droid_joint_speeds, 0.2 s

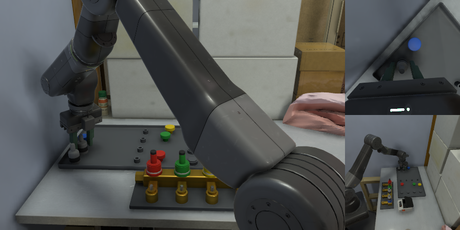R joints -26 59 62 0 47 0, 689 241 782, 17 9 -98, 45 -89 0, 41. Torso joints 390. Base. Camera -186 249 1228, 87 -30 -39, -33 -94 -1

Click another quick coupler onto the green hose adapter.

[0.00, 0.04, 0.02, 0.00, -0.06, 0.00, 0.63, 0.000, 0.000, 0.000, 0.00]
